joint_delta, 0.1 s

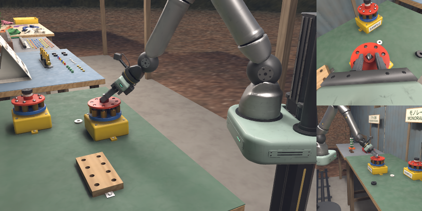R joints 15 28 6 125 7 -23 -7, 609 -100 146, 75 -14 -64, -19 -98 0, 35. Torso joints 524. Base. Camera 434 1013 527, -3 -94 -35, -100 3 0

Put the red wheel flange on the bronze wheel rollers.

R501502501500499496500490
